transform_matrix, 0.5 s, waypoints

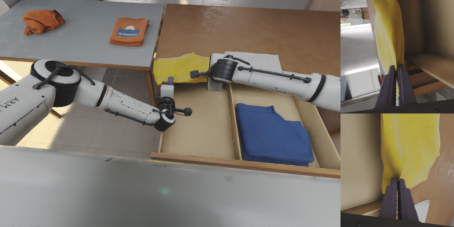R 642 -121 171, 67 0 -74, 74 1 67, 4. L 605 50 157, 96 0 -29, -29 -1 -96, 6. Base. Head 6 60. Camera 136 6 669, 50 5 -87, 10 -100 0
right matrix: -0.009 0.742 0.671 0.642 1.000 0.008 0.004 -0.121 -0.003 0.671 -0.742 0.171; gripper: 0.004
left matrix: 0.000 -0.290 0.957 0.605 -1.000 -0.005 -0.002 0.050 0.005 -0.957 -0.290 0.157; gripper: 0.006
base: 0.000 0.000 0.000
head: 0.098 1.050

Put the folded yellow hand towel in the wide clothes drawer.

right matrix: -0.010 0.745 0.667 0.643 1.000 0.008 0.005 -0.121 -0.002 0.667 -0.745 0.181; gripper: 0.000
left matrix: 0.000 -0.324 0.946 0.608 -1.000 0.000 0.000 0.050 0.000 -0.946 -0.324 0.167; gripper: 0.000
